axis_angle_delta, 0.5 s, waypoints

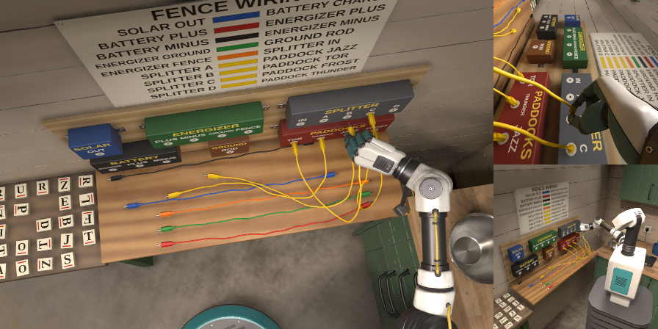R 537 -572 253, 85 -7 -53, 29 89 35, 1, tips 14 36 124, 16 60 126, 6 45 63, -11 43 56, -22 42 51. Base. Camera 296 -193 1293, 25 -10 -96, -37 -93 0

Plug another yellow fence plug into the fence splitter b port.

position: 0.6 -0.2 -0.4; rotation: -0.39 0.64 -0.66 0.3; gripper: 0.0; thumb: 0.0 1.2 -0.4; index: 0.2 -1.2 -0.3; middle: 0.0 0.0 0.0; ring: 0.0 0.0 0.0; little: 0.1 -0.2 0.2
base: 0.0 0.0 0.0
